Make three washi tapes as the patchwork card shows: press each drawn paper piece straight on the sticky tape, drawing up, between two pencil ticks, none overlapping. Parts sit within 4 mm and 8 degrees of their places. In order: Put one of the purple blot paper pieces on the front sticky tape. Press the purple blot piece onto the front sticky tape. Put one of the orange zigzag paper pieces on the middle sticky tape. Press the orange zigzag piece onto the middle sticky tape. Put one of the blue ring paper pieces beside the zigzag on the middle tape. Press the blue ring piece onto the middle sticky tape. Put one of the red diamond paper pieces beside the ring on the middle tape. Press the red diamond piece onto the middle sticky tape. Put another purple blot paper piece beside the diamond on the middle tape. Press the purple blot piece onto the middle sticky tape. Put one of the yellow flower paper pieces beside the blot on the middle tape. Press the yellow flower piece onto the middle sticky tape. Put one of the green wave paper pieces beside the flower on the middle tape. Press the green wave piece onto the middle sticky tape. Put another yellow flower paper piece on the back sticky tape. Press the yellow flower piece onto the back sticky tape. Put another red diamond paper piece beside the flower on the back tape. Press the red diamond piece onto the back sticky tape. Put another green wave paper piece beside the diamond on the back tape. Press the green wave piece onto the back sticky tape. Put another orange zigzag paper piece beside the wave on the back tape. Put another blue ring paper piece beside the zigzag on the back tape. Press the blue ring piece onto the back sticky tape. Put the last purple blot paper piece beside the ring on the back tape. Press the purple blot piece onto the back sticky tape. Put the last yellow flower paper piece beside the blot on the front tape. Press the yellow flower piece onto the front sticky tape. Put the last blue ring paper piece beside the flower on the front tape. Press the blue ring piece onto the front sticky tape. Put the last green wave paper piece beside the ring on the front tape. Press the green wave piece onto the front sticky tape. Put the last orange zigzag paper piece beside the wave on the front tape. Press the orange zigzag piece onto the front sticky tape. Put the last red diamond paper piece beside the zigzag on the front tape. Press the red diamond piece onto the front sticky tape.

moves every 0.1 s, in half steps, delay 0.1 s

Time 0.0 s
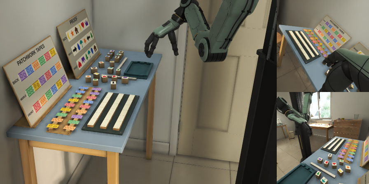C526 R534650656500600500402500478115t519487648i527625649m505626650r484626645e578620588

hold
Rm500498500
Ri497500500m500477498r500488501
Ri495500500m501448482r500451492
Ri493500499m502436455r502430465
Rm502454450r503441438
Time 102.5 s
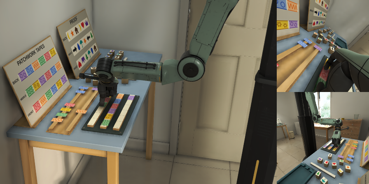C526 R466693612492599507514494599026t522524629i522588630m508552590r487548580e552626556

R466478468501436496500t500500499
R463486466501430496500
R461494468501430496500
R460500469499432497500
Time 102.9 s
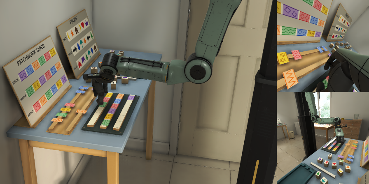C526 R458688605494600504465494593026t522524629i522588630m508552590r487548580e559627554

R465502470499436497500
R466502471499440497500
R467504474499442497500
R467508474499442497500
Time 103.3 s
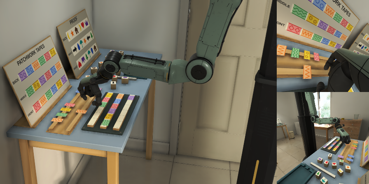C526 R450689598497600502426496567026t522524628i522588630m508552590r487548580e560627554

R467510474498442496500
R470512476497446498500
R474514481498458499500
R485514486498472499500
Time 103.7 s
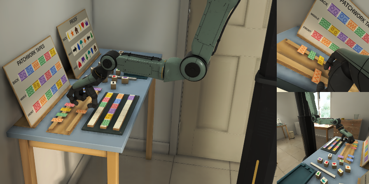C526 R444691593499600501405499531026t522524628i522588630m508552590r487548580e556626557

R493508493499486502500
R498502499499496502500
hold
hold
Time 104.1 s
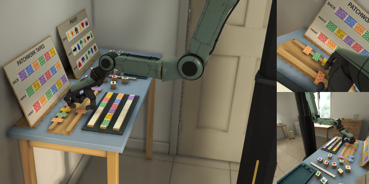C526 R442693591499600500402499522026t522524628i522588630m508552590r487548580e553626558

R501516498
R501528498
R500520500
R497506501
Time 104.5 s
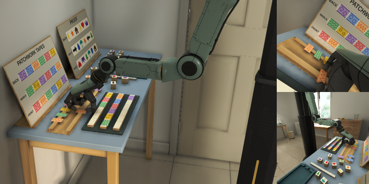C526 R442696591499600500402499522026t522524628i522588630m508552590r487548580e553625559

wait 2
Rt500502500i500499500
Rt500505500i500495500
hold
Rt500504500i500495500
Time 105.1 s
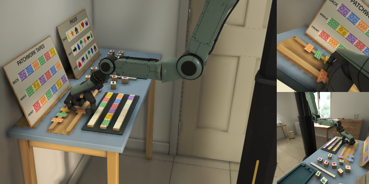C526 R442697591499600500402499522025t522525628i522587630m508552590r487548580e553625559

Rt500499500i500499500
Rm500500498r500500498
Rt500500499m500500496r500500497
Rr500500496
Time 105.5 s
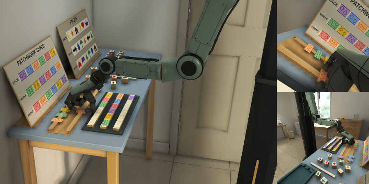C526 R442697591499600500402499522021t522528629i523583630m508552589r487548579e553625559

R500498500m500500497
R500496500i500498499m500500498r500501498
R502492501500502500500m500500498
R507480500499514502500
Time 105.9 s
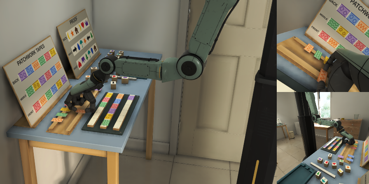C526 R442696591499600500402499522021t522528628i523584630m508552585r487549575e553625559

R512472500498526503500t500501500i500498500
R519476500497538505500
R523482501497548505500
R526488500496552507500
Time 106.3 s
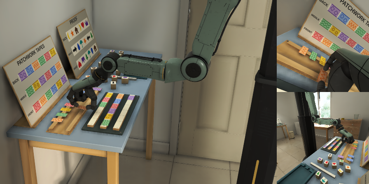C526 R444691591496600499408497540021t522528628i523583630m508552584r487549575e557627556

R526492500496552507500
R526496500496552507500
R525496502496552507500
R526498500496554507500
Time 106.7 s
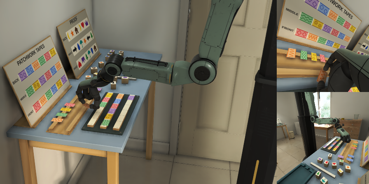C526 R450689591490599498431495572021t522528629i523583631m508552584r487549575e563628553

R527500499496558507500
R529502500494560506500
R529504500494562506500
R532508499496566507500
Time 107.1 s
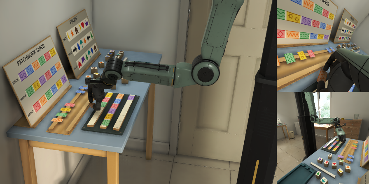C526 R456689592484599499468495595021t522528629i523583631m508552584r487549575e564628551

R532510499496566507500
R524512499494552506500
R516514498496534502500
R507510500498516499500
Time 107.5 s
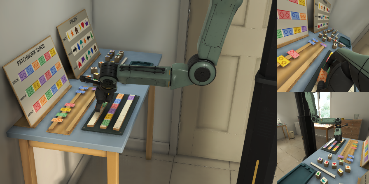C526 R462691592478598504514499599021t522528629i523583631m508552584r487549575e560627551

hold
hold
hold
R498506499498502496500
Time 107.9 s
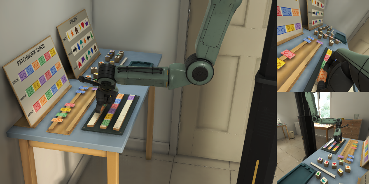C526 R463692592479598505521499598021t522528629i523583631m508552584r487549575e558627551

R497512501497502493500
R497512501
R497508501
hold
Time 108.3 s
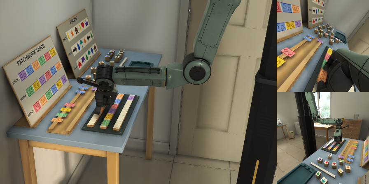C526 R463694592482598504522500598021t522528629i523583631m508552584r487549575e556626551

R500502500
hold
hold
hold
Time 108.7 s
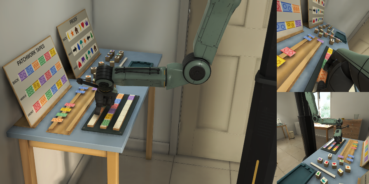C526 R463694592482598504522500598021t522528629i523583630m508552584r487549575e555626551

Ri500499500
Rt500499500i500501500
hold
Rt500498500i500502500
Rt500498500
Rt500496500i500504500
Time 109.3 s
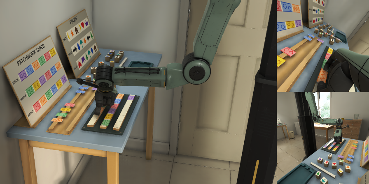C526 R463695592482598504522500598022t522527628i523584630m508552584r487549575e555626551

Ri499504500
R500498500
R500492500502500497500
R500488500503502492500t500501500m500500501r500500501
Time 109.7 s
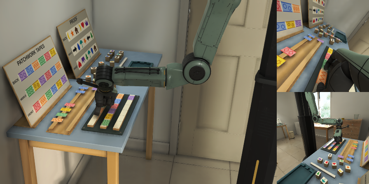C526 R463694592482598504522500598028t522523628i522588630m508552584r487549575e556626551

R498490499m500500503r500499503
R498496499501500498500m500500504r500499504
Rm500500504
Rm500500503r500500502
